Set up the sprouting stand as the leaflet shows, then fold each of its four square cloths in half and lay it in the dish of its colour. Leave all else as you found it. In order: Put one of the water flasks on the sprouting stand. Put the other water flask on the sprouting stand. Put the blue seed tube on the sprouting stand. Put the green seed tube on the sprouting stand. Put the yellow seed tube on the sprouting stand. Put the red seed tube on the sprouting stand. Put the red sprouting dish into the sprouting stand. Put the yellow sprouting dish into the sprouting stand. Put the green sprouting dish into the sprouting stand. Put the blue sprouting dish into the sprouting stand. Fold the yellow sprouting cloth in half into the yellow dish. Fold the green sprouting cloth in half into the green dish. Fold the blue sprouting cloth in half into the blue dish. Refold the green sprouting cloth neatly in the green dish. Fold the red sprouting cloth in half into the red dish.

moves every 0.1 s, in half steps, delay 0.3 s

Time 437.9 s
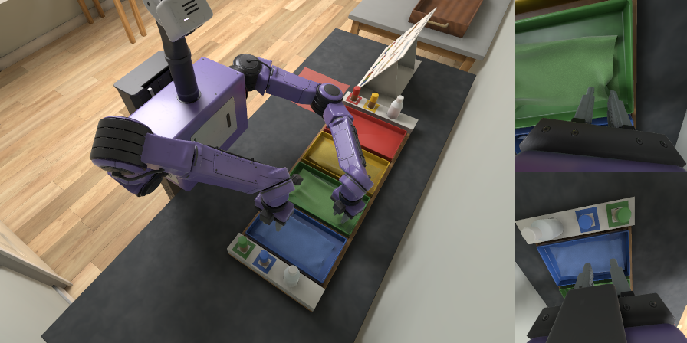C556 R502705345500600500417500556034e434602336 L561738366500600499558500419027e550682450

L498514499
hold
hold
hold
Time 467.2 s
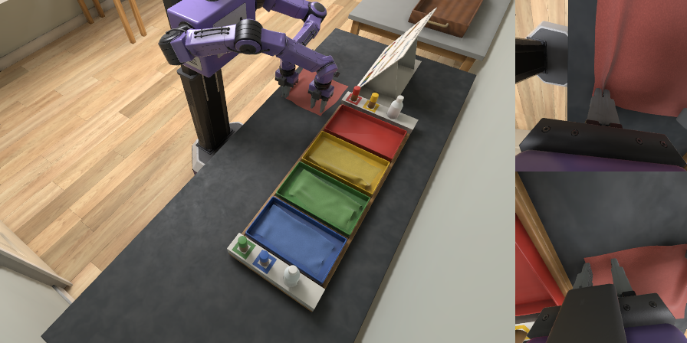C556 R556744502499600500419499558036e484648489 L521747527500600500581500442002e556694604

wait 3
L502502501
L502500499
R498502499 L502494499502500501500
L502490499
R497502497 L502484499
R497502497 L502482499
R495502497 L503480497
L505482495
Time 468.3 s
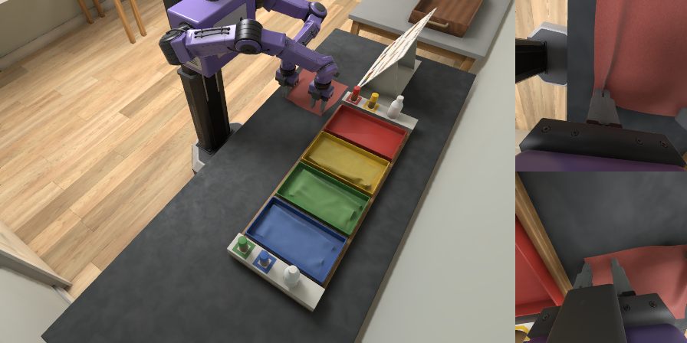C556 R556744502499600500419499558036e484648489 L522747527500600500581500442002e556693604

R497502497 L508484494
R497502497 L508486492
R497502497 L508486492
R496502499 L508488492
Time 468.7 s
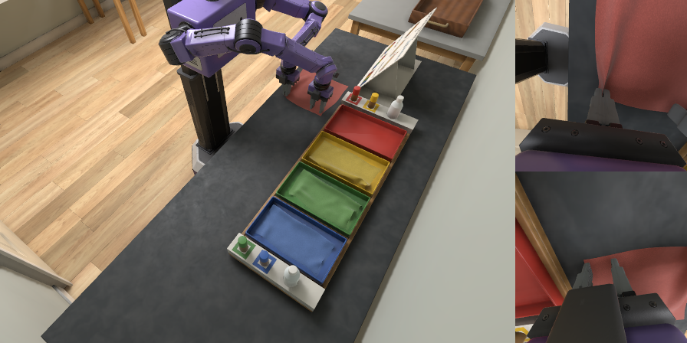C556 R555745502499600500419499558036e484647489 L522744527500600500581500442002e557692603

L508492494
L505494495
hold
hold
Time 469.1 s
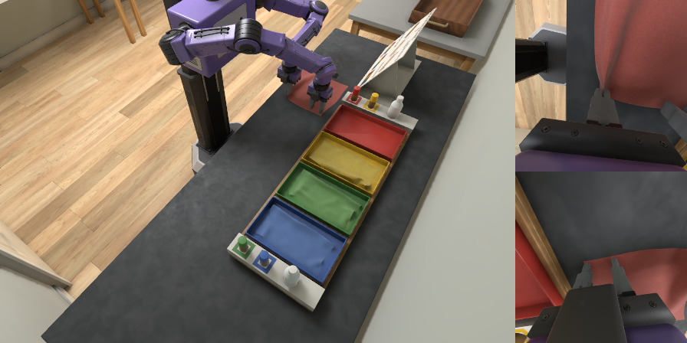C556 R555745501499600500419499558036e484647489 L524741526500600500581500442002e557691602

hold
hold
hold
R500504500
R500508500
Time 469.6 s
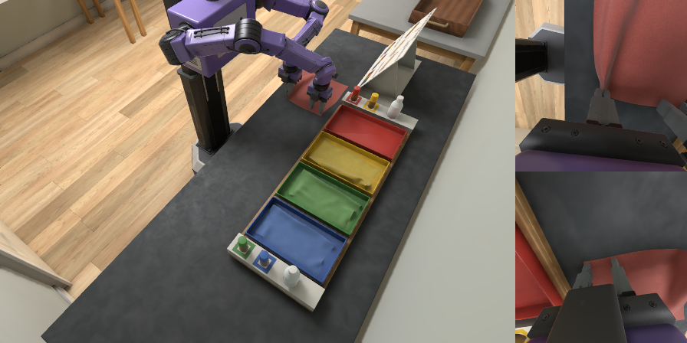C556 R554745501499600500419499558036e484647489 L525741525500600500581500442002e558690602

R498510499
R498510499
hold
R500504500
hold
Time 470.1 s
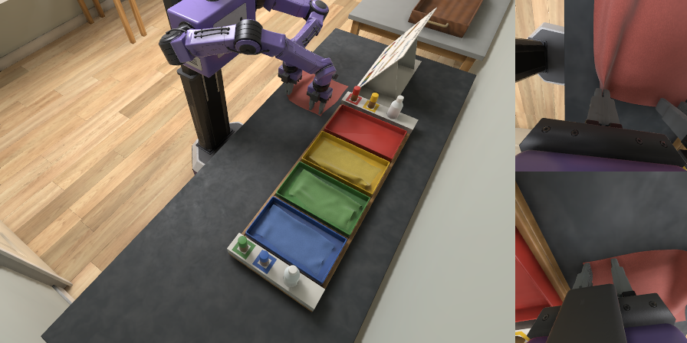C556 R554746501499600500419499558036e484648489 L525741525500600500581500442002e558690602

hold
hold
hold
R500502500
R500504500
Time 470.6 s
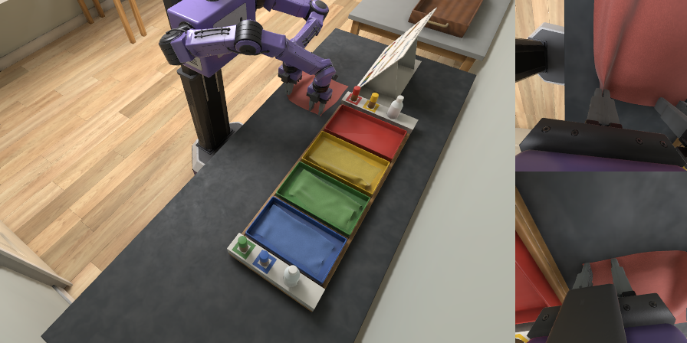C556 R554747501499600500419499558036e484648489 L525741525500600500581500442002e558690602

R500506500
hold
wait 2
R500506500500500500500
hold
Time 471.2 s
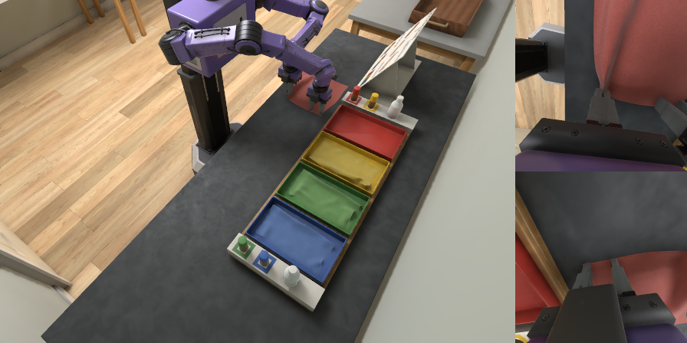C556 R554747501500600500419500558036e484648489 L524740525500600500581500442002e558690602

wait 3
R500506500500500500495
hold
R500506500500500500495
hold
R498506499500500500495
hold
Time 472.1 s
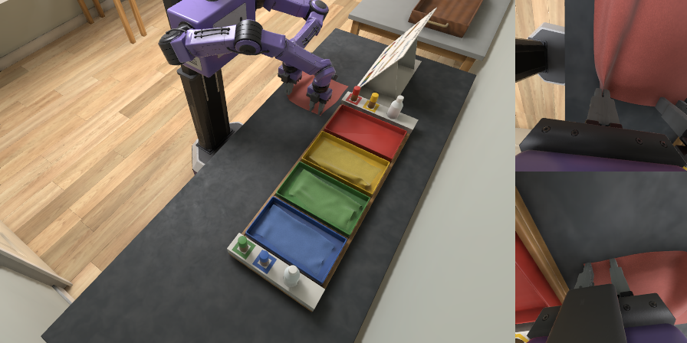C556 R554747501500600500419500558032e484648489 L524741525500600500581500442002e558690602

hold
hold
R500506500502500501496
hold
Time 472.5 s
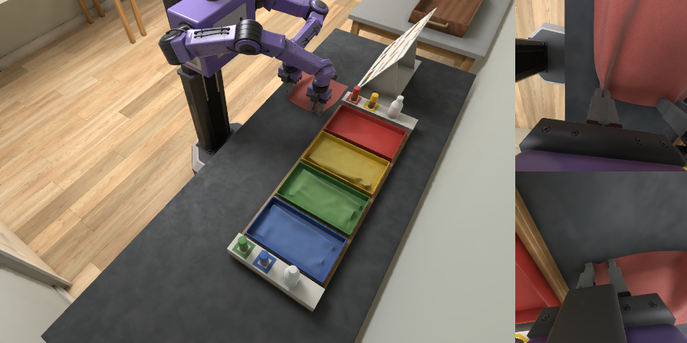C556 R554747501500600500419500558028e484648489 L524741525500600500581500442002e558690602

hold
hold
R500506500499500502495
hold
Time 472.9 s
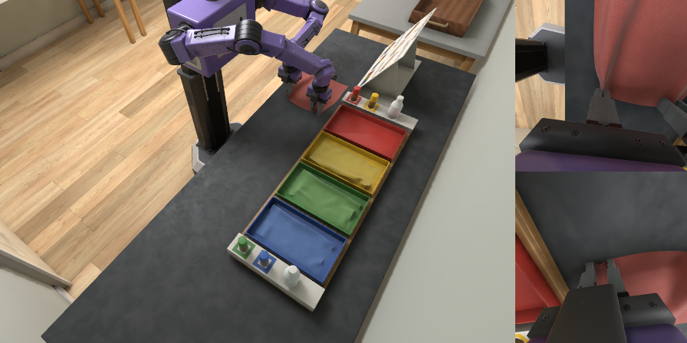C556 R554747501500600500419500558024e484648489 L524740525500600500581500442002e558690602

hold
R498506499500500500500
R498508499500500500496
hold
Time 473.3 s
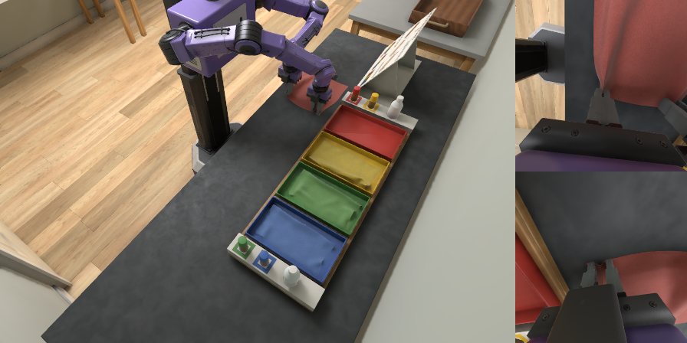C556 R554747501500600500419500558019e484648489 L524741525500600500581500442002e558690602

R498506499
hold
R498506499500500500497
R498506499500500500497
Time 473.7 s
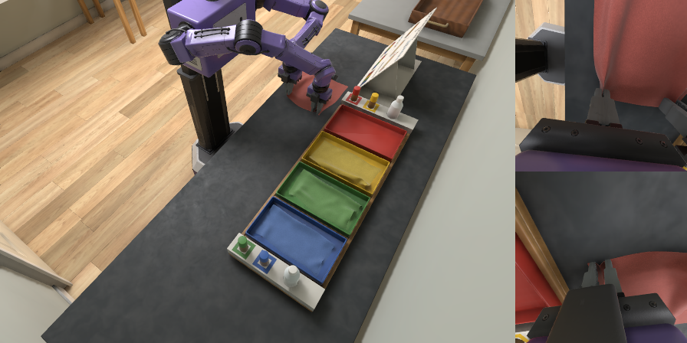C556 R554747501500600500419500558016e484648489 L524740525500600500581500442002e558690602

hold
hold
R500506500499498502493
R500508500499498502493
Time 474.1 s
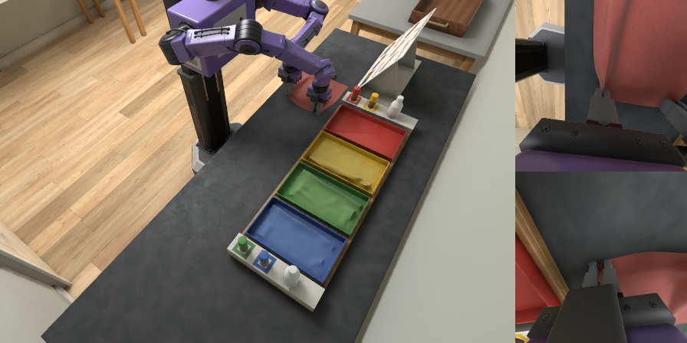C556 R554747501500600500419500558013e484648489 L524741525500600500581500442002e558690602

R500506500500500500495
R500506500500500500500
hold
R500508500
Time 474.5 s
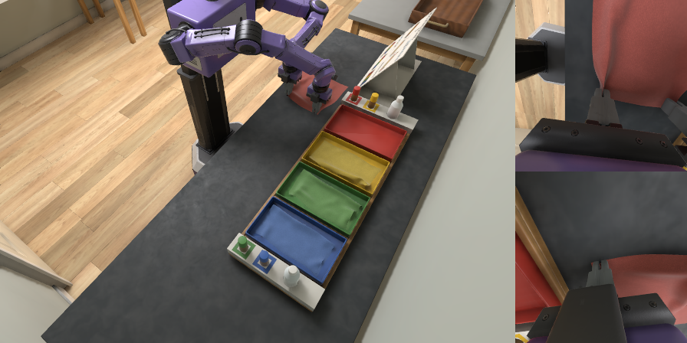C556 R554747501500600500418500558003e484648489 L524740525500600500581500442002e558690602

hold
hold
R500506500
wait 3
R498500499 L501494498
R498490499 L499486496
R499476498 L496476493
R499462498 L492468490
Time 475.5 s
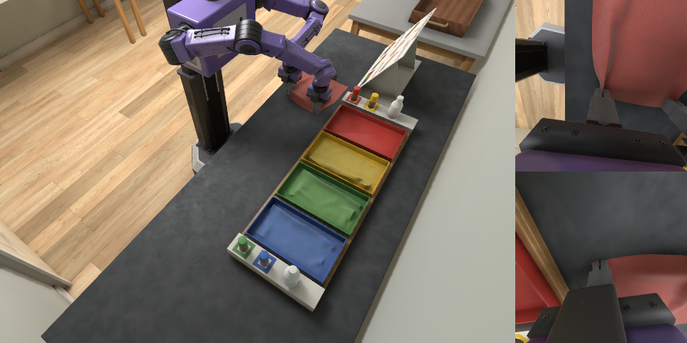C556 R554747501500600500418500558002e484648489 L524741525500600500581500442002e558690602

R495452495 L488462484
R494448492 L485462479
R491450487 L484462475495500503500
R489452480499502502500 L481462470492500506500
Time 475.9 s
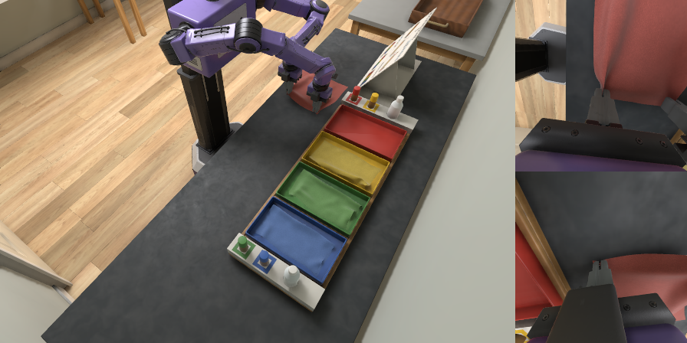C556 R554744501500600500418500558002e483646489 L524738524500600500581500442002e558689600

R484454475495502505500 L482464468490500508500
R483454471492502508500 L480464468487500509500
R480456468489500510500 L480466468488500507500
R480458466487500509500e488476497 L480466468488500507500
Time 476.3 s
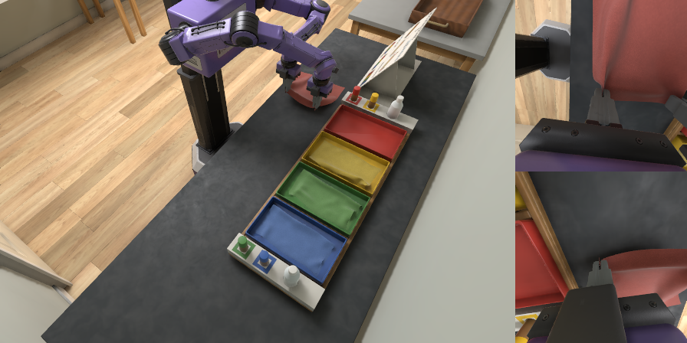C556 R553736499500600500418500558002e481640488 L522731520499600499581500442002e558687596

R479460463487500509500 L478466465490502508500
R477462463489502510500 L478466465490502508500
R477462463490502508500 L478466465490502508500
R477462463490502508500 L480466468490500508500
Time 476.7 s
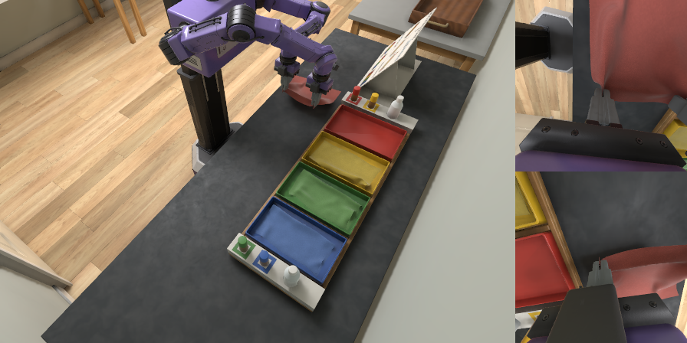C556 R550729494496600495419500558002e479635488 L518726515494600492581500442002e558687593

R479462463490500508500 L480466468490500508500
R479460463489500510500 L480466468490500508500
R479462461489500510500 L480466466492500506500
R477462461489500510500 L478466465492500506500
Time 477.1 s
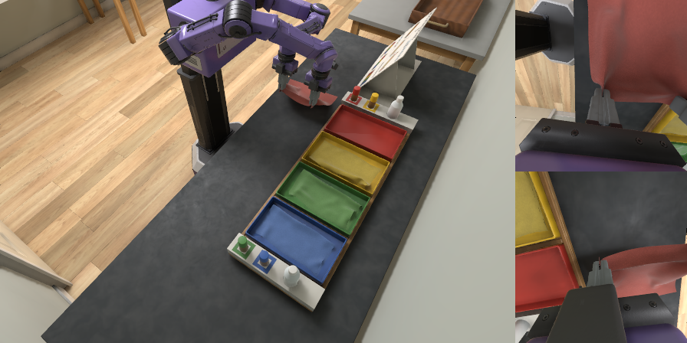C556 R546723488492599489419500559002e476631487 L515720510490599487581500441002e557687589

R477462463490502508500 L478466465490500506500
R477460463490502508500 L478466465490502508500
R477460463490502508500 L480464468490502508500
R479462463490500508500e486484496 L480466468490502508500
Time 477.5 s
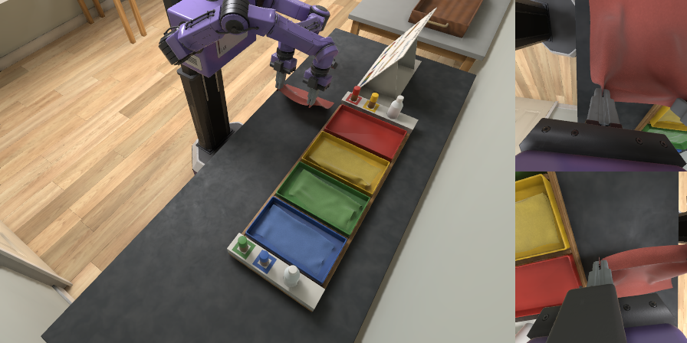C556 R543717482487598483419499559002e474627487 L512715504486597482581500441002e556687585

R480466466490500508500e487486494 L481468470490500506500
R483470471490500506500 L482472473492500506500
R487476478493500504500 L487478480495500505500
R490482483495500505500 L491484485495500503500
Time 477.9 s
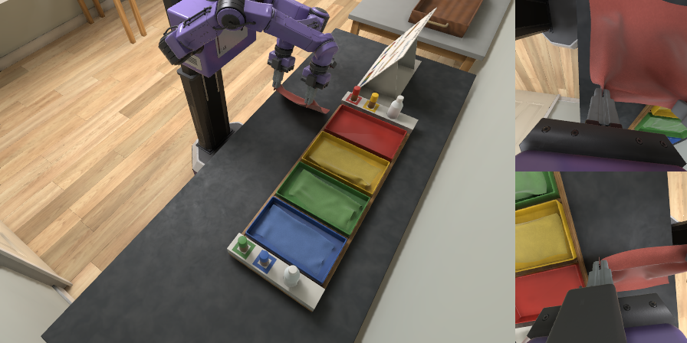C556 R539710476483596478420500560002e472624487 L508709499482596477580500440002e555687580

hold
hold
hold
L498500499
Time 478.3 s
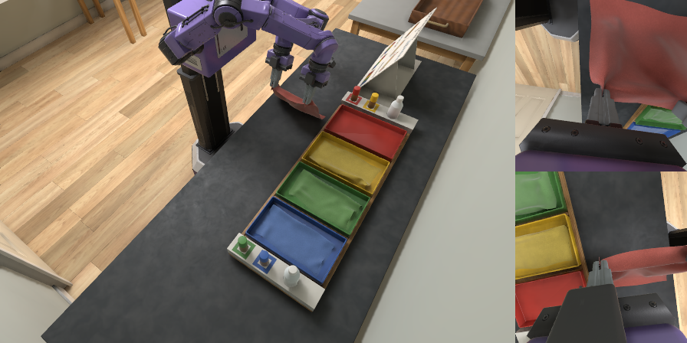C556 R537706472480594473420500560002e470622487 L506705495480594473580500440002e554686577

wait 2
R500498500 L500498500
R500488500e498488499 L500488500e499492498
R500470500e498470499 L500472500e499476498
R500450500e498452499 L500452500e499456498
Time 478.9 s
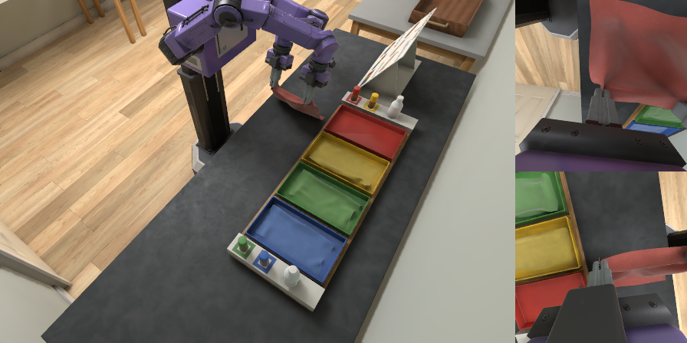C556 R537705471479594473420500560002e470622487 L506705495480594472580500440002e554687577

R499436502e498440501 L498436501e501442498
R499430502e498436501 L498430501e501436498
R499430502e498436501 L498430501e501434498
R500436500e498438499 L500436500e501436498
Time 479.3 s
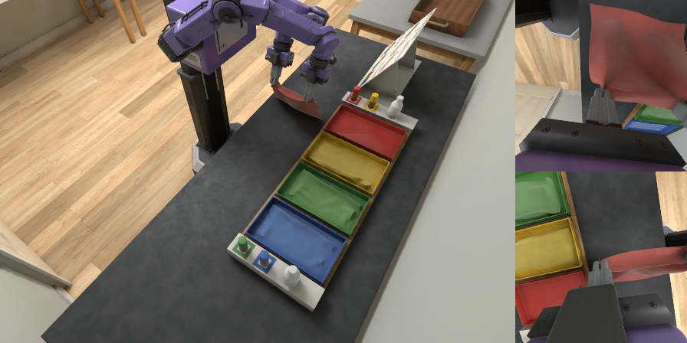C556 R537700471479594473420500560002e470618487 L506700494480594472580500440002e554684577

R500440500e498440499 L500440500e500440500
R500444500e500442500 L500442500e500442500
R500448500e500444500 L500446500e499446502
R500458500e502448499 L500458500e499452504
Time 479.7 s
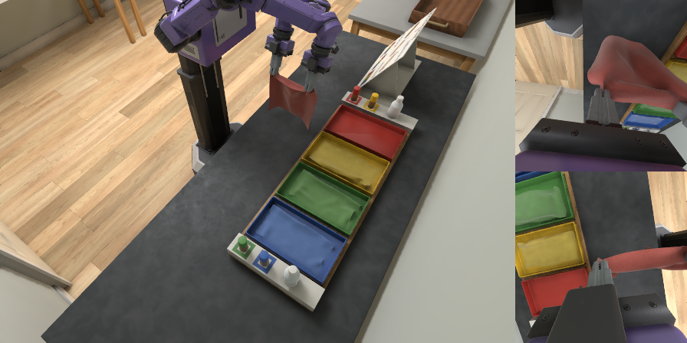C556 R537689471479594473420500560002e470608487 L506688495480594472580500440002e554673576

L500476500
L500490500
hold
hold
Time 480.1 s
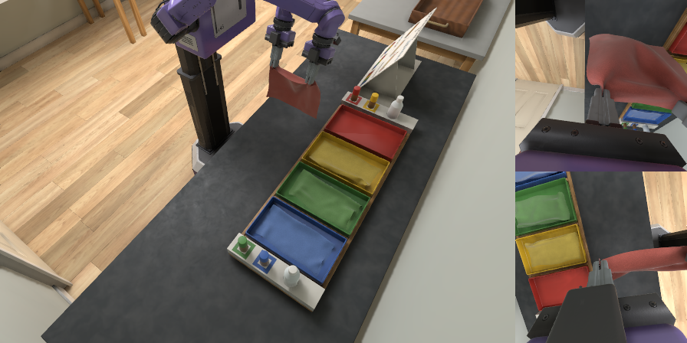C556 R537681471479594473420500560002e470599487 L506680495480594472580500440002e554664576

hold
hold
hold
hold
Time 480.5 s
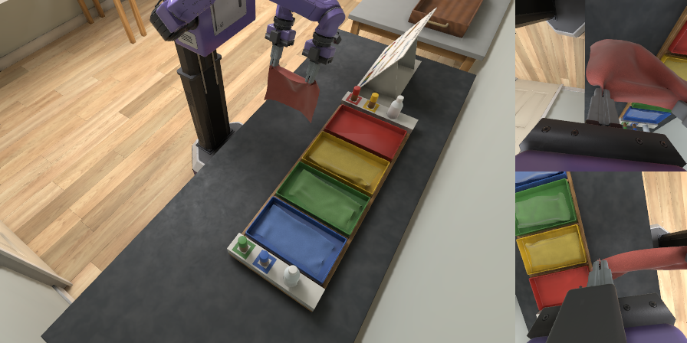C556 R537681471479594473420499560002e471597487 L506680494480594472580500440002e554662577

hold
hold
hold
hold
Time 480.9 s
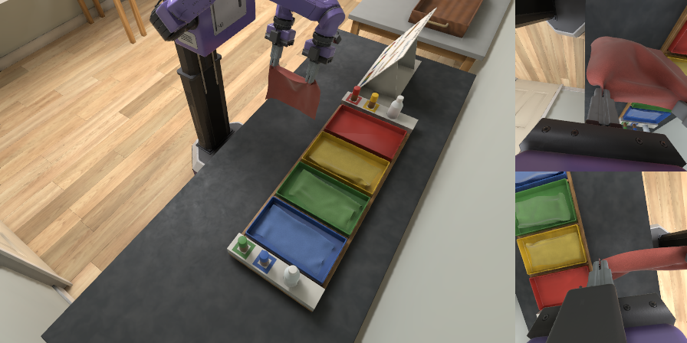C556 R537680471479594473420499560002e471597487 L506680495480594472580500440002e554662577

hold
hold
hold
hold
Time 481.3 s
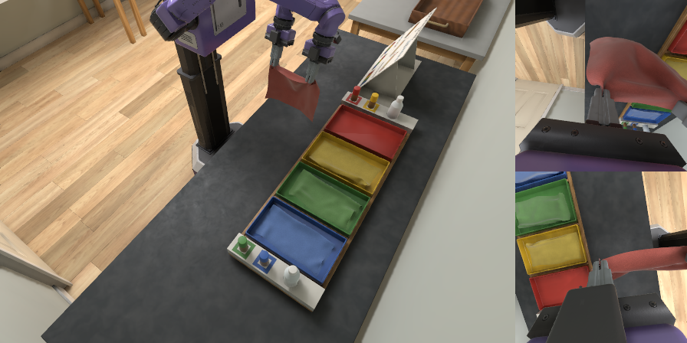C556 R537680471479594473420499560002e471597487 L506680495480594472580500440002e554662577

hold
hold
hold
hold
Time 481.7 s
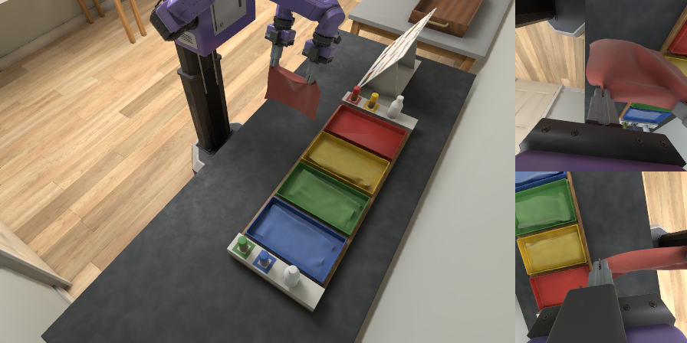C556 R537680471479594473420499560002e471597487 L506680495480594472580500440002e554662577

hold
hold
hold
hold
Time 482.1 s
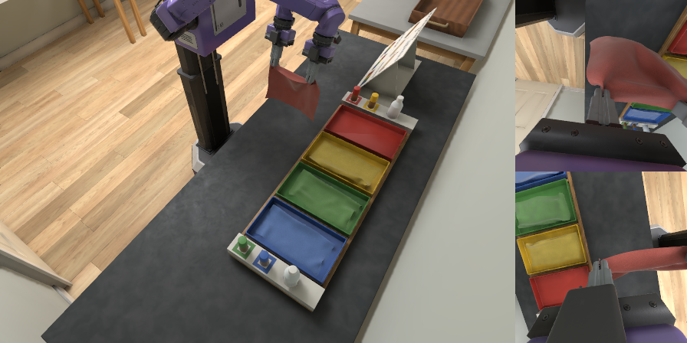C556 R537680471479594473420499560002e471597487 L506680495480594472580500440002e554662577

hold
hold
hold
hold
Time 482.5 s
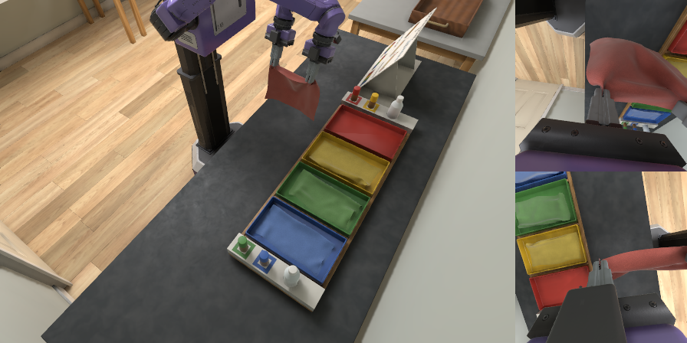C556 R537680471479594473420499560002e471597487 L506680495480594472580500440002e554662577

B502500500
B510500501
B522500502
B535500503
L508504494501500502500 B546500504
B555500505
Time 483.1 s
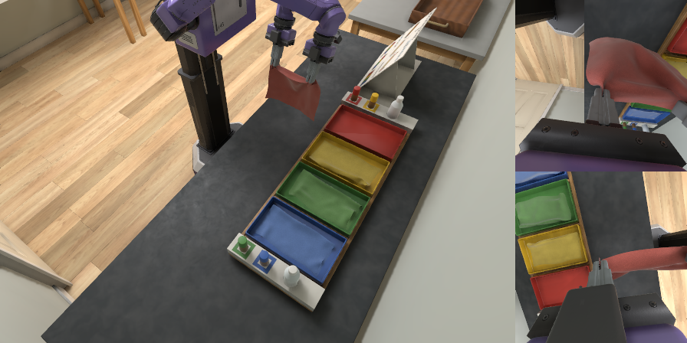C556 R538680471480594472420500560002e472597486 L507679494480594472580499440002e555662576

B563500506
B568501507
B570501507
B570500506
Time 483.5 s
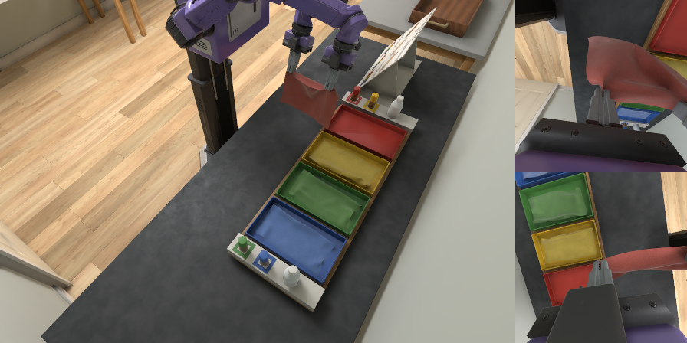C556 R555680460479594472419500559002e486597476 L524680483480594472581500441002e568662567

R500500500 L502500501 B567500504
B562500506
B555500506
B545500504
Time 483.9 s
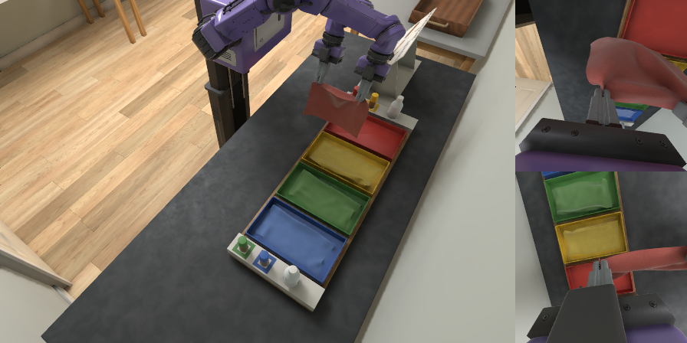C556 R580681445480594472418499557002e510597461 L548680467480594472582500443002e591662553

B534500503
B521500502
hold
hold
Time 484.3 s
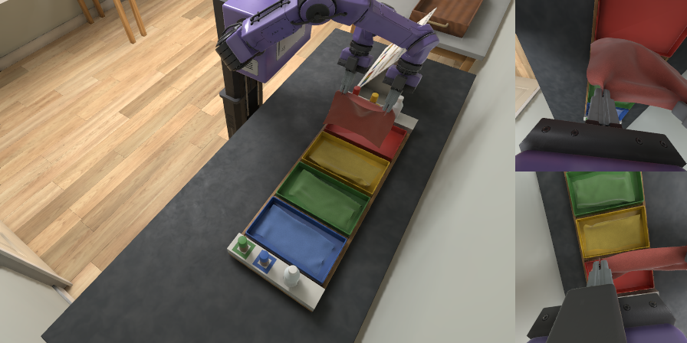C556 R599681434480594472417499556002e530597448 L567680456480594472583501444002e609662542

hold
hold
hold
hold
